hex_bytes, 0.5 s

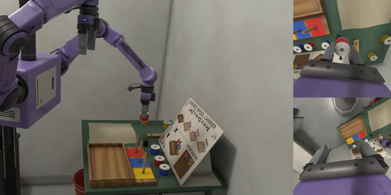R -198 214 1112, 0 100 0, 13 0 99, 94. L 51 591 1469, 0 100 0, 13 0 99, 45. Base. Camera 1569, 3 32 95, 99 -10 0

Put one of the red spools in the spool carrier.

8008008008008008000008552EA80D800800800A0C800800800
